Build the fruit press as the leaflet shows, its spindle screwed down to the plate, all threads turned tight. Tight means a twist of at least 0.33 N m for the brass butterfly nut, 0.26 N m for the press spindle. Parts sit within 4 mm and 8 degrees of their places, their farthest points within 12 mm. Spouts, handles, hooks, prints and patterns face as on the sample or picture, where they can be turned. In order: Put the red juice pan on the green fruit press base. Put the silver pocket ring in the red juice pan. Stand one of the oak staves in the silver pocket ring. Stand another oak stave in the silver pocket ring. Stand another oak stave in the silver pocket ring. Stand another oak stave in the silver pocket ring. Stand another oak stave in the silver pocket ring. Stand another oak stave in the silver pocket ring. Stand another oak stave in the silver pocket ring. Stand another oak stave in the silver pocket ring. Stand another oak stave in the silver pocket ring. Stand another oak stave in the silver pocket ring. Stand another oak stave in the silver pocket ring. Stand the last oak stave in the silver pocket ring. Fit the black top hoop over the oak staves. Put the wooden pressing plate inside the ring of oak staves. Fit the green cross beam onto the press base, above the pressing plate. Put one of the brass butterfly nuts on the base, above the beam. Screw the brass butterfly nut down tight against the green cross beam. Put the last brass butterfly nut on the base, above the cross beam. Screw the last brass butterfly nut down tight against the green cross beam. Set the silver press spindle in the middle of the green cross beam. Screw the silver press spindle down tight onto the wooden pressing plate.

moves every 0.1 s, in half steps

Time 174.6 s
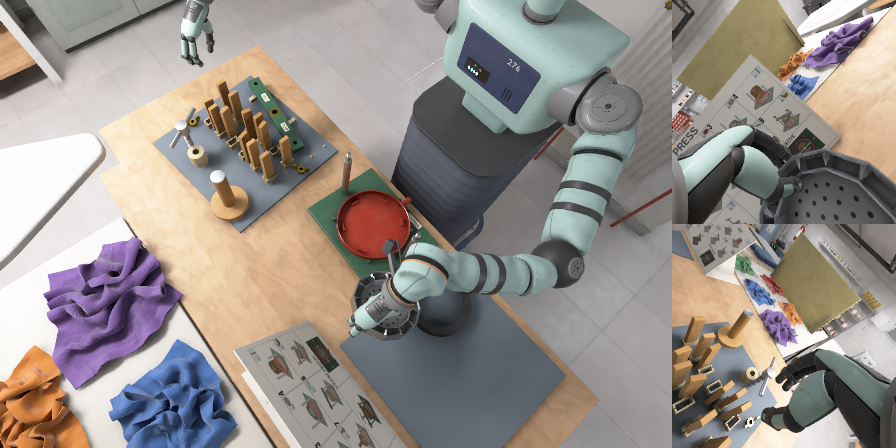C567 R433676426500600500449500414032t513517605i520562606m505562605e496653494 L520701284499600499579501562015t513476605i520449605m505448604e611679305

L448468591500504500500
L452472594500504500500
L459470597
L473476602502502500500
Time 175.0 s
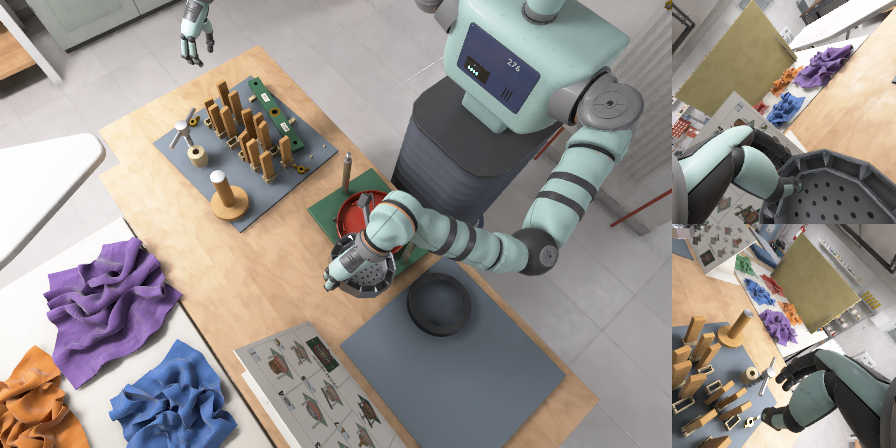C567 R433676426500600500449500414032t513517605i520562606m505562605e496653494 L509696305498600498580503561015t513476605i520449605m505448604e599677311

L490484604502504500500
L510502602500504502500
L525520598
L544538584500502500500
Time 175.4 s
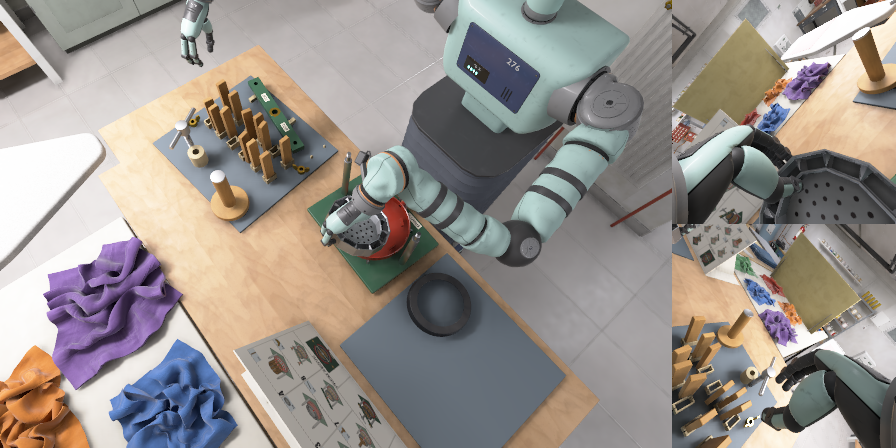C567 R433676427500600500449500414032t513517605i520562606m505562605e496653494 L509698328496600497581505559015t513476605i520449605m505448604e595681316

L558550566500502500500
L559560543
L549562525502502498500
L529554511
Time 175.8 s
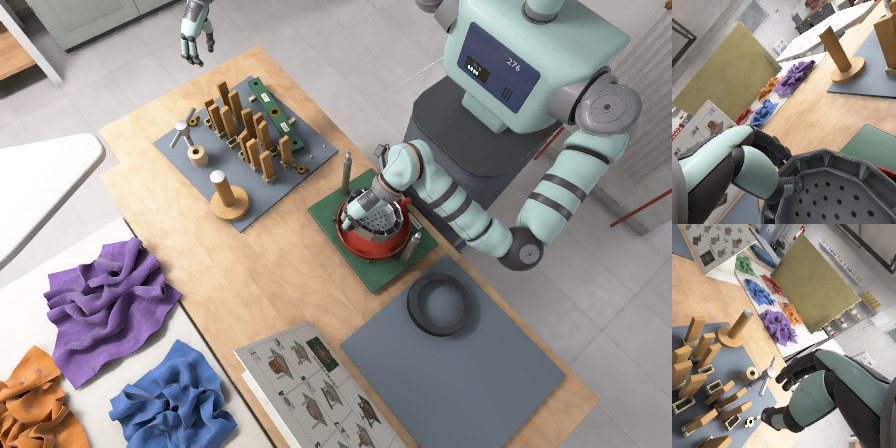C567 R433676427500600500449500414032t513517605i520562606m505562605e496653494 L519709338494600496581507558015t513476605i520449605m505448604e603692316

L512542503502500498500
L504522500
L502504500
hold
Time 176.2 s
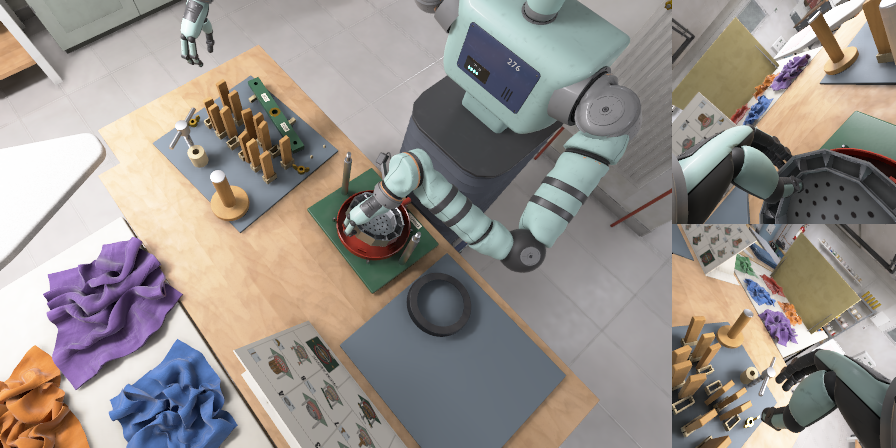C567 R433676426500600500449500414032t513517605i520562606m505562605e496653494 L521718339494600496581507558015t513476605i520449605m505448604e605695317

hold
hold
hold
hold
hold
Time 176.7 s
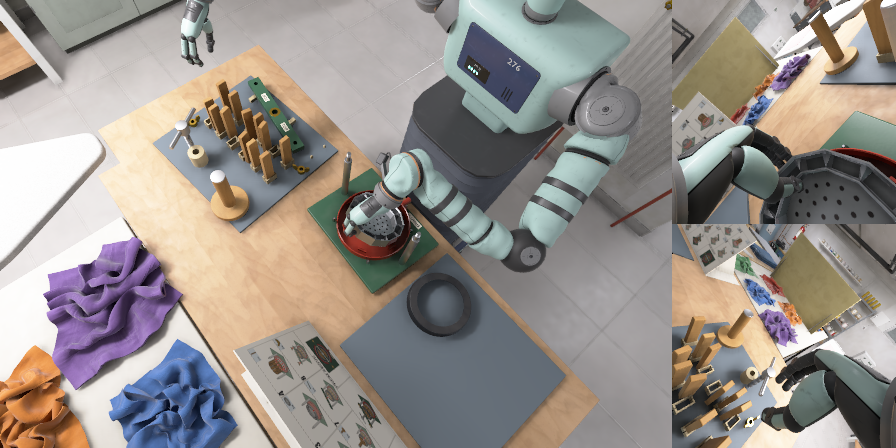C567 R433676426500600500449500414032t513517605i520562606m505562605e496653494 L521718339494600496581507558015t513476605i520449605m505448604e605695317

L500496498502498498500
L497502494502496498500
L500510496
L502518500
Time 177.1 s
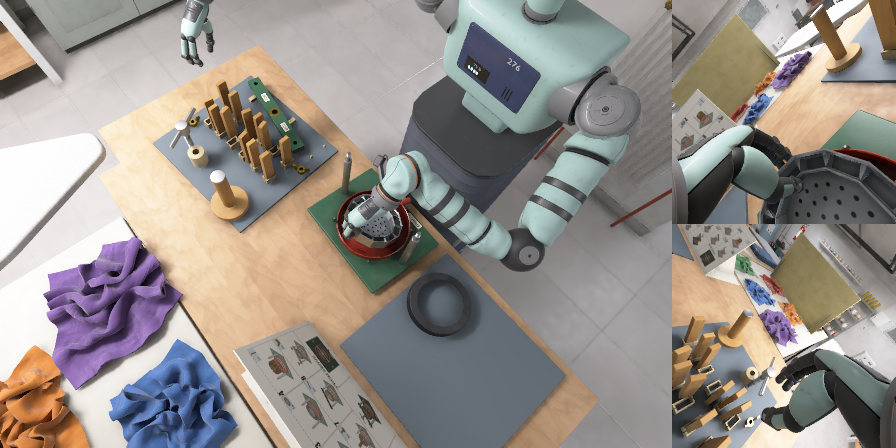C567 R433676426500600500449500414032t513517605i520562606m505562605e496653494 L520720338495600496580507559015t513476605i520449605m505448604e605696318

L504522502
L504522500t503470486m500508497
L504522500
L504522500
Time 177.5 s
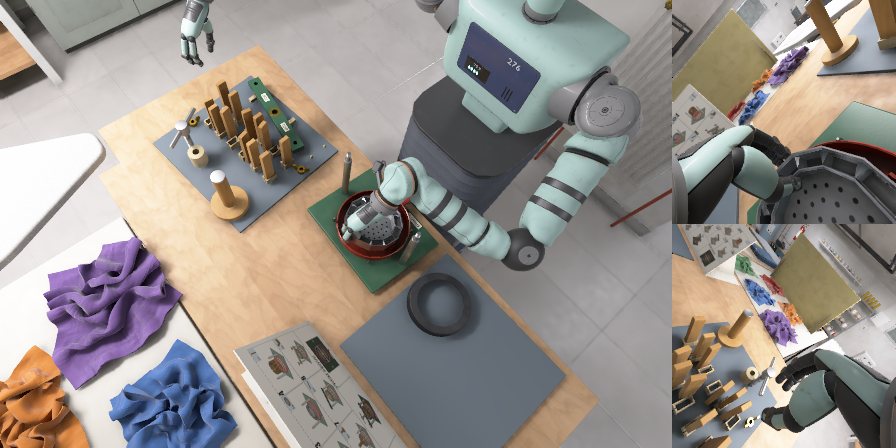C567 R433676426500600500449500414032t513517605i520562606m505562605e496653494 L520725338495600496580506559014t513474604i520448605m505447605e607698318

L502524502t503473487i497515494m499511495
L504520502
L504510500t503475489i497517494
hold
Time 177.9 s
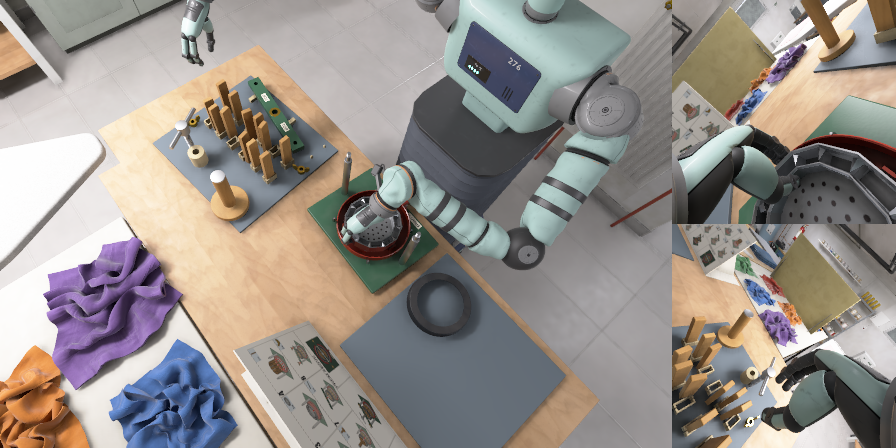C567 R433675427500600500449500414032t513517605i520562606m505562605e496653494 L520729338495600496580506559014t512472603i520446606m505446605e607699319

hold
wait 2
L504508500
hold
hold
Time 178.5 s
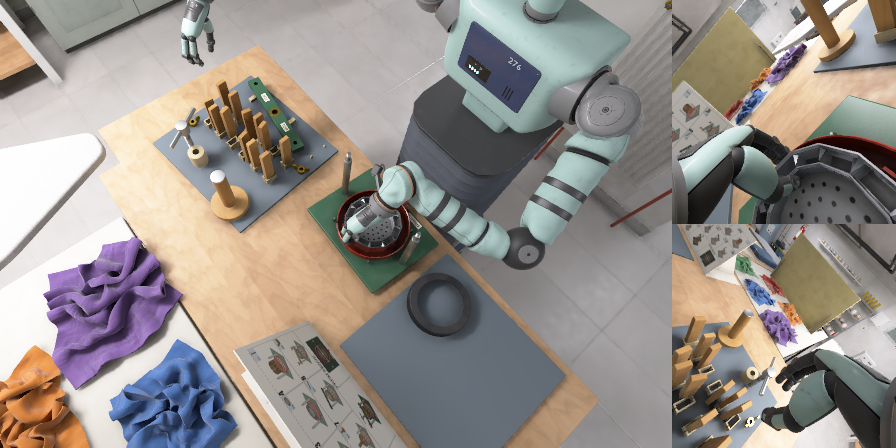C567 R433676427500600500449500414032t513517605i520562606m505562605e496653494 L520729338495600496580506559014t512473603i521447606m505446605e607699319

L504496500
L504484500
L502472500e495486494
L504464500e493484493
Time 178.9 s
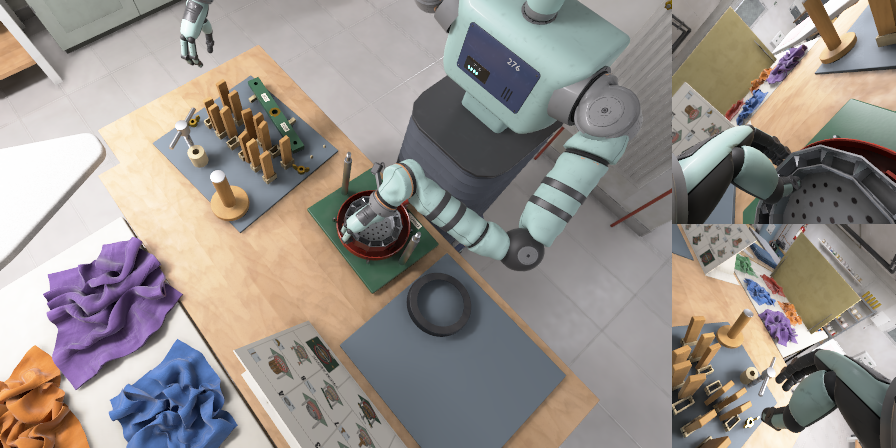C567 R433676426500600500449500414032t513517605i520562606m505562605e496653494 L520726338495600497580506559014t512474604i521447606m505447605e607698319

L504462500e491486495
L504464502t505474488i497516493e490488497
L504466502498498498500e488488499
L506468503496496496500
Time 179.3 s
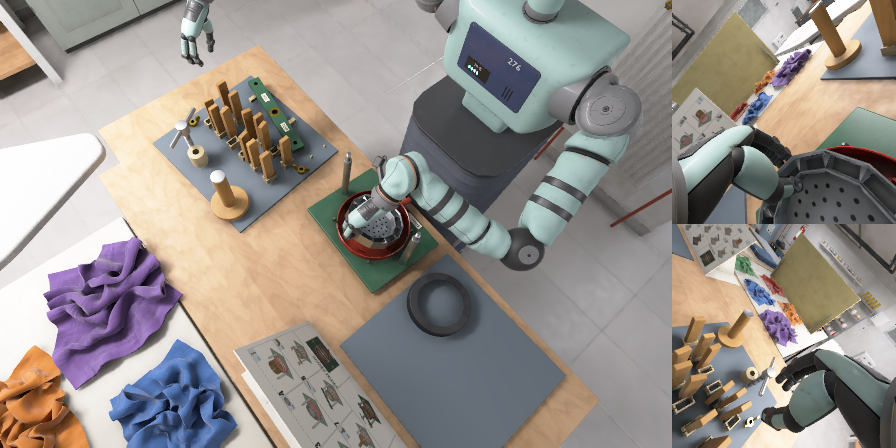C567 R433676426500600500449500414032t513517605i520562606m505562605e496653494 L521720338496600495580507560015t513476604i520450605m505449604e605696318

L504476504i497513495m499509497
hold
L504492500m500507498
hold
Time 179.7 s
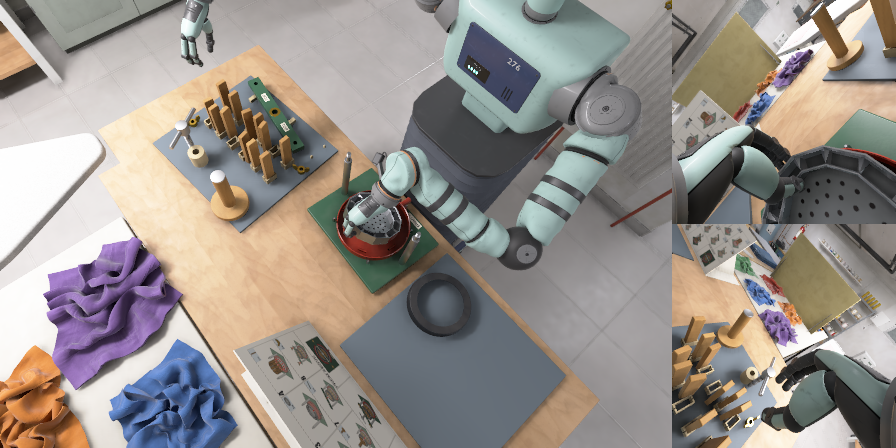C567 R433676426500600500449500414032t513517605i520562606m505562605e496653494 L521718338496600494579507560015t514477605i519449605m505449604e604695318

hold
hold
Lt502470487i499513495
hold
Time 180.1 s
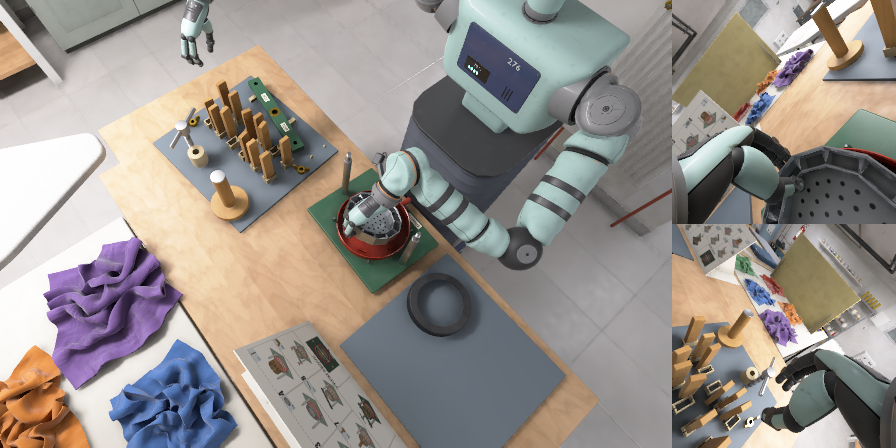C567 R433676426500600500449500414032t513517605i520562606m505562605e496653494 L521718338496600494579507560015t514477605i519449605m505449604e604695318

hold
hold
hold
L504494500
hold
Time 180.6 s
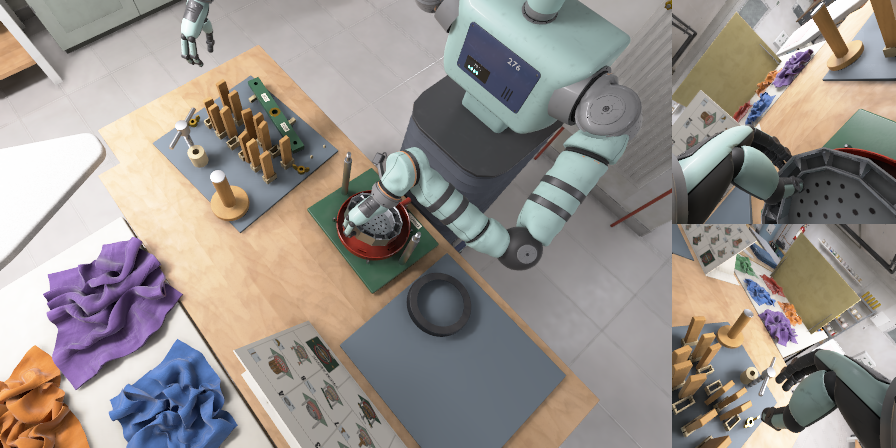C567 R433676426500600500449500414032t513517605i520562606m505562605e496653494 L521718338496600494579507560015t514477605i520450605m505449605e604695318

hold
L502496500502506498500
L500502498504510500500t502470487
L502510498504508500500
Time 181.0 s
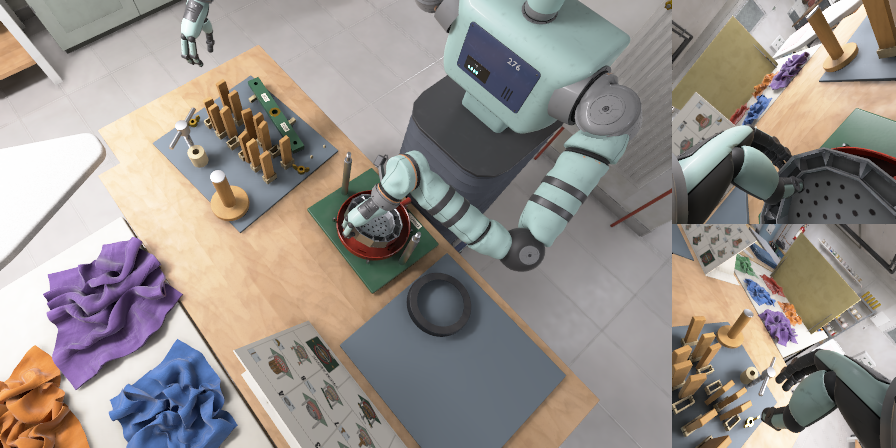C567 R433676427500600500449500414032t513517605i520562606m505562605e496653494 L520719338495600495582507557015t513477605i520450605m506449605e605695317

L504518500
L504520500
L504520500
L504524500
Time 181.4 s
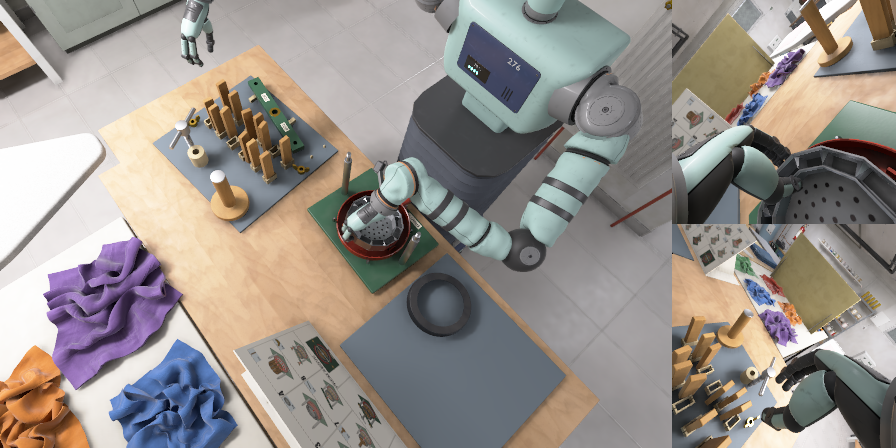C567 R433676427500600500449500414032t513517605i520562606m505562605e496653494 L520726338496600495583506556014t513475604i520448605m506448605e607697318

L502524500
L502522500m499510495
L504518502
L504510502
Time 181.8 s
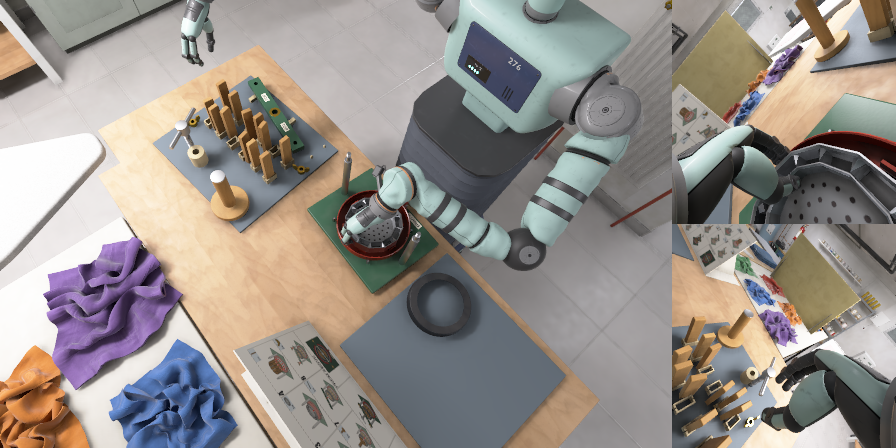C567 R433676427500600500449500414032t513517605i520562606m505562605e496653494 L520730338496600495583506556014t512473603i520447606m505446606e608699319

Lt503475490i497517494m499512495
hold
hold
hold
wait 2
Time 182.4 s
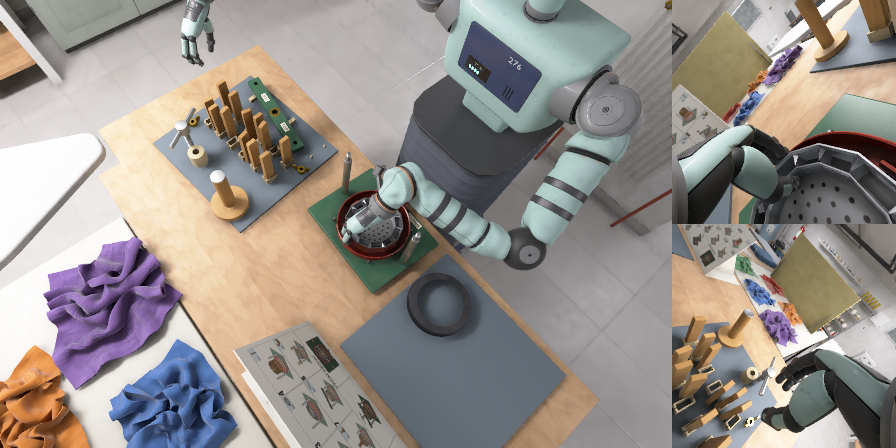C567 R433676427500600500449500414032t513517605i520562606m505562605e496653494 L520730338496600496583506556014t512473603i519447606m505446605e608699319

L504496500
L504484500
L502472500
L504466500e493484493
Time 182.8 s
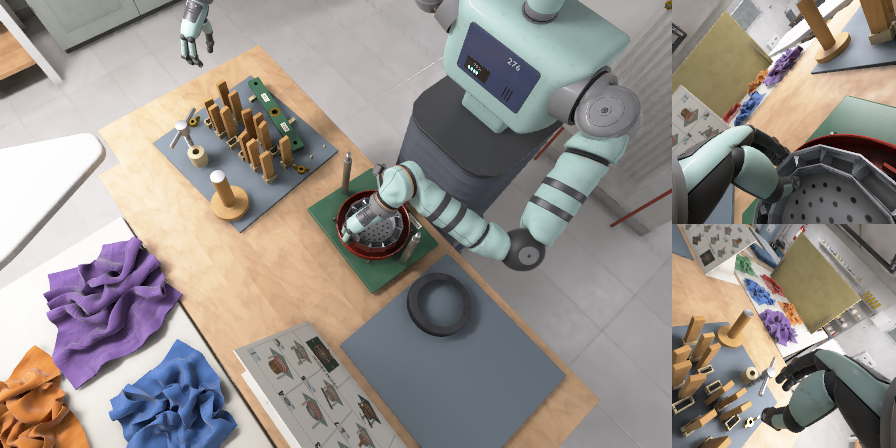C567 R433676426500600500449500414032t513517605i520562606m505562605e496653494 L520727338496600496583505556014t512473604i519447606m505447606e607698318

L504464500e493484493
L504464502e491486495
L504466502502496502500t504473488
L504468502504492502500
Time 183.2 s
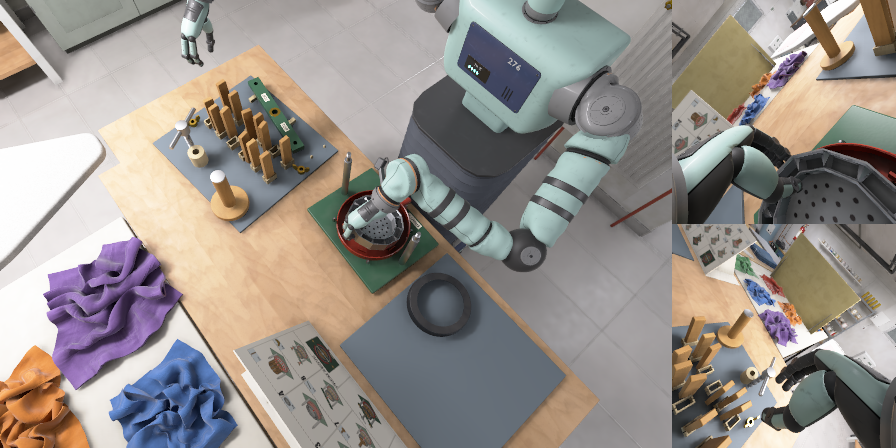C567 R433676427500600500449500414032t513517605i520562606m505562605e496653494 L521721338495600496582506557015t512476605i519449606m505448605e606696317

L502476502
L502486502502498500500i498514494m500509496
hold
hold
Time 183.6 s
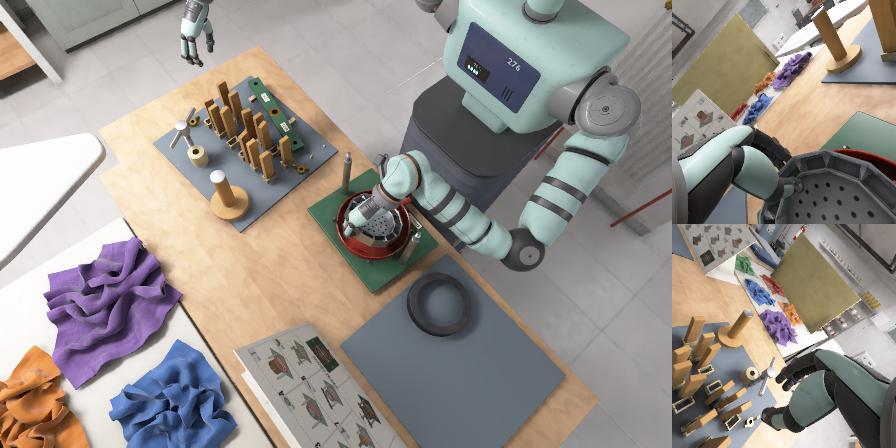C567 R433676426500600500449500414032t513517605i520562606m505562605e496653494 L520719338494600497580506559015t513477605i519450605m505449604e605696318

Li499513495m500507497
hold
hold
hold
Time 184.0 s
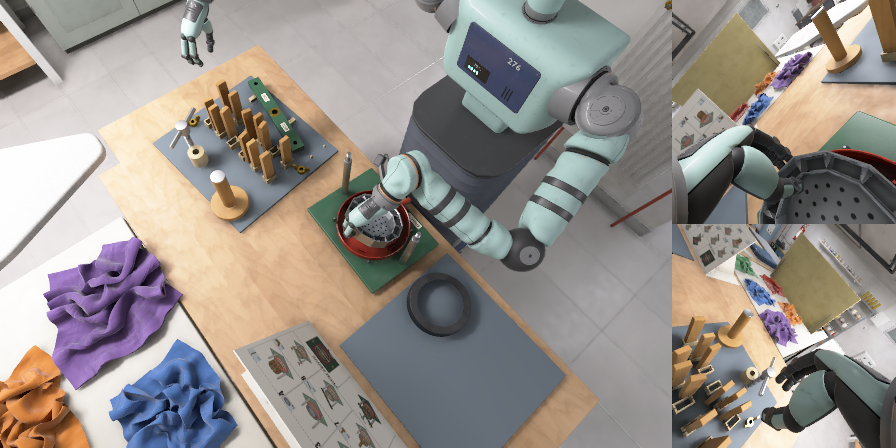C567 R433676426500600500449500414032t513517605i520562606m505562605e496653494 L521719338494600497580506559015t512477605i520450605m505449604e605696318

hold
L502496500500500498500
L500502500498500496500
L500510500
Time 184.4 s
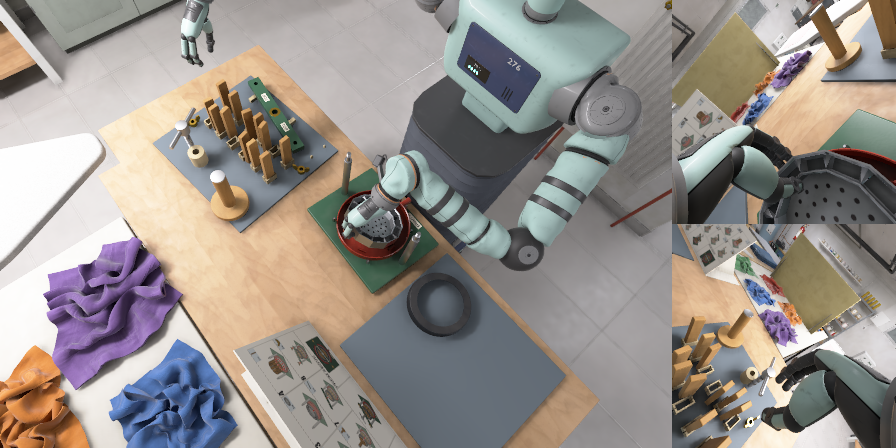C567 R433676426500600500449500414032t513517605i520562606m505562605e496653494 L520720338495600496580507559015t512477605i520450605m505449604e605696318

L502516500
L504520500t504470487
L504524502
L504524502
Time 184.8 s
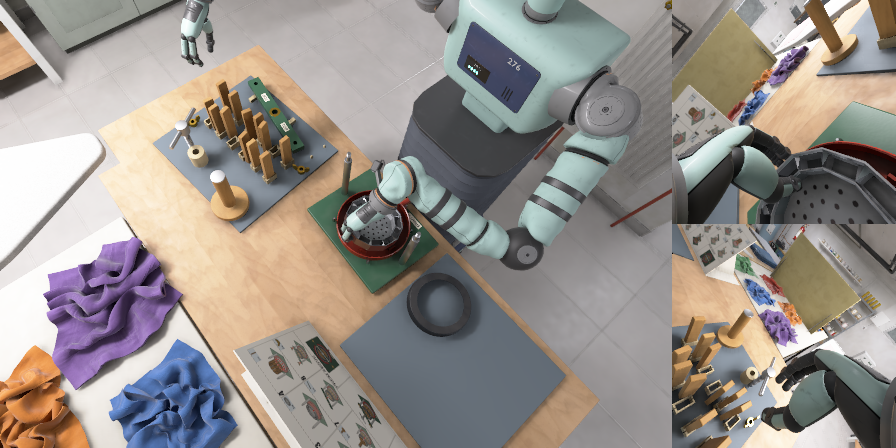C567 R433676426500600500449500414032t513517605i520562606m505562605e496653494 L520726338496600496580506559014t512474604i521448606m505447605e606698319

L504522500500502500500m500510496
L504520500
L504518500t504474488i497516493m499512495
L504512500
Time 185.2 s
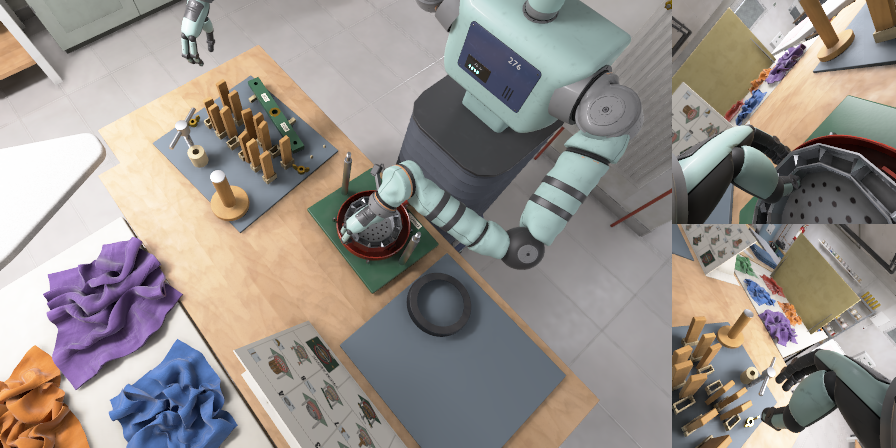C567 R433675427500600500449500414032t513517605i520562606m505562605e496653494 L520729338495600496581506559013t513472603i521447606m506446606e607699319

hold
Lt504476490i496518493
hold
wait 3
L504504500
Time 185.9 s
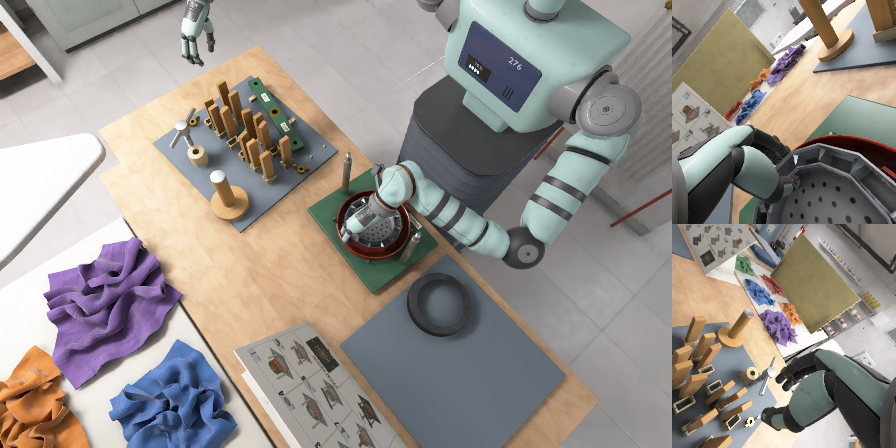C567 R433676427500600500449500414032t513517605i520562606m505562605e496653494 L520729338495600496581506559014t513473603i521447605m505446605e607699319

L506498501
L506498501500498500500
L508500501
L508498503500498502500
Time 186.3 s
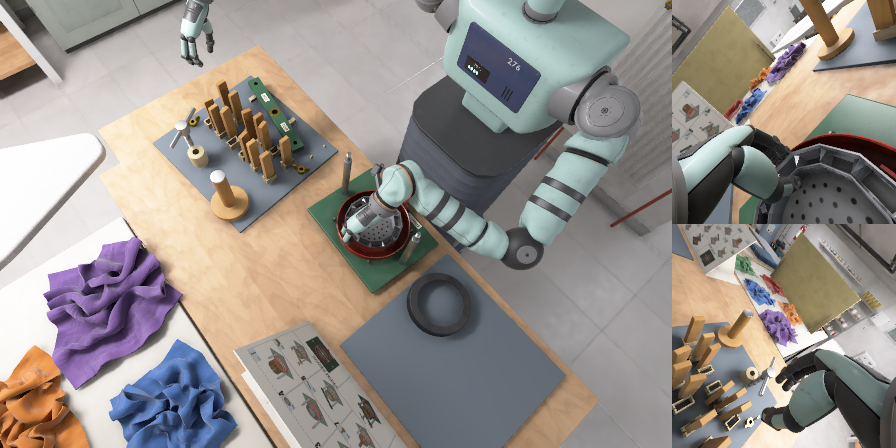C567 R433676426500600500449500414032t513517605i520562606m505562605e496653494 L521730339496600496580506559014t513473604i521447606m505447606e607700319

hold
L506498501500498500500
L504500500
L504502500
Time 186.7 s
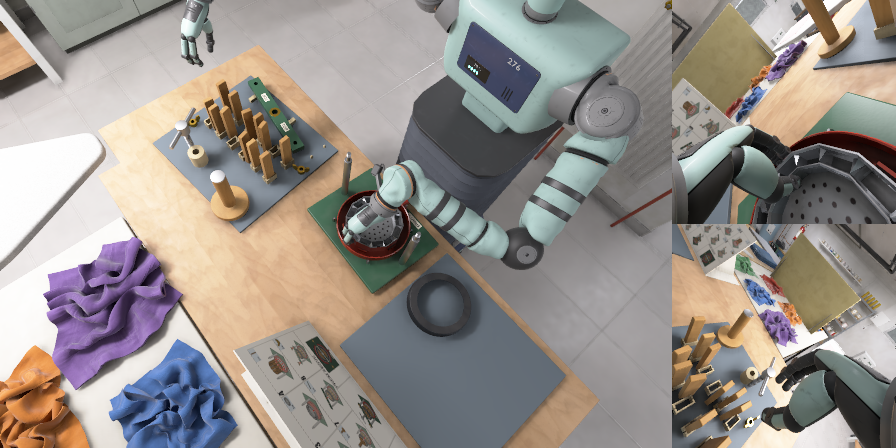C567 R433676426500600500449500414032t513517605i520562606m505562605e496653494 L521730339496600496580505560014t513473604i521447606m505446606e607700320

L504502502
hold
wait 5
Lt505476490i496519492m500513494
hold
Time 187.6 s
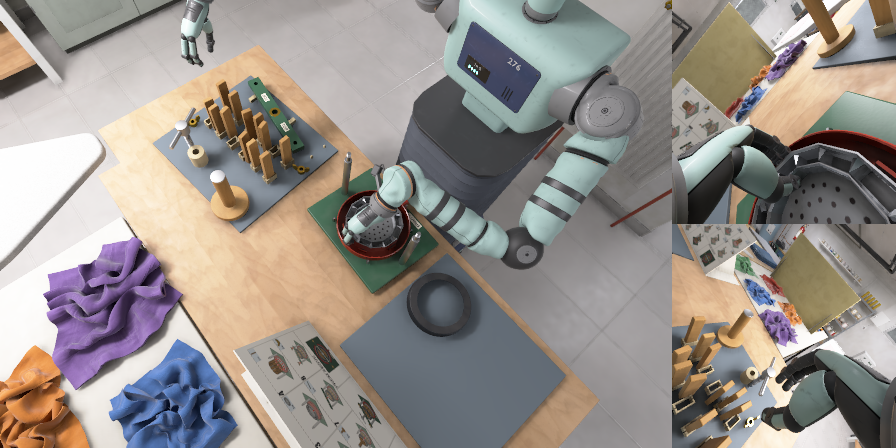C567 R433676426500600500449500414032t513517605i520562606m505562605e496653494 L521731339496600496580506560014t513473604i521447606m505446606e608700320

hold
R504496504500512500500 L504500500498500502500t502487496i497510497m499507497
R503498508500526500500 Lt499500500i499500500m499500500
R503506510500538500500 L504498502t499501500i500499500m499499500
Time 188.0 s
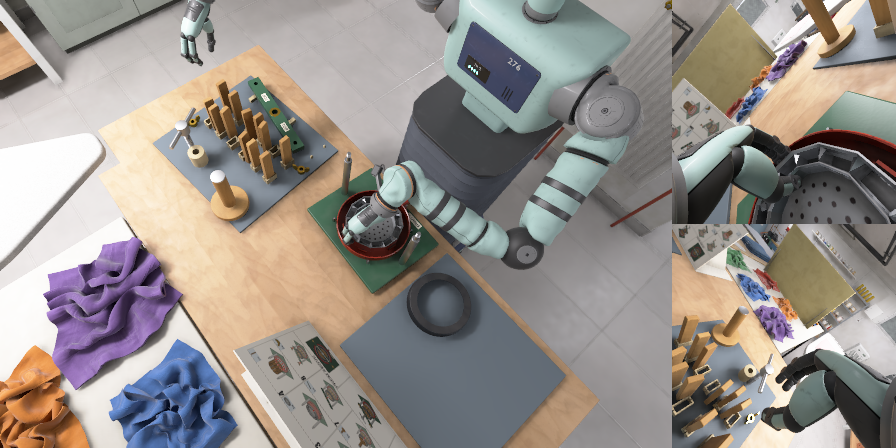C567 R433676427500600500444500417032t513517605i520562606m505562605e497652495 L521731339495600495579506560014t513473604i522447606m506446606e608701320

R505514509500548500500 L502496500t500502500i500499500m499499500
R505520509500554500500 Lt500502500i500499500m499498500
R503522512500556500500 L504490500t500503500i500498500m500497500
R503522512500558500500 L504470500t500505500i499495499m500496499e493486493
